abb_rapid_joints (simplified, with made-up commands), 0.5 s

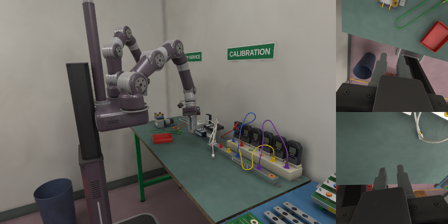R joints -23 53 5 98 -21 39 14, 420 -88 149, -12 -30 -95, 47 -86 21, 23. L joints 42 -3 38 105 0 39 -36, 295 397 303, 0 0 -100, 10 -99 0, 23. Torso joints 823. Base. Camera -150 -1020 533, 40 88 -25, 91 -42 -5
T_ROB_R: MoveAbsJ [-23.3,53.1,5.0,98.3,-20.9,39.1,14.2], v10, fine, tool0;
T_ROB_R: g_MoveTo 22.8;
T_ROB_L: MoveAbsJ [41.7,-2.9,38.1,105.2,0.4,39.4,-36.2], v10, fine, tool0;
T_ROB_L: g_MoveTo 22.8;
Set_torso [822.6];
Set_base [0.0,0.0,0.0];

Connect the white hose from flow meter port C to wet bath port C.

T_ROB_R: MoveAbsJ [-9.5,54.9,6.7,99.8,-14.3,37.5,-12.3], v200, fine, tool0;
T_ROB_L: MoveAbsJ [41.9,-2.9,38.1,105.2,0.4,39.4,-36.3], v10, fine, tool0;
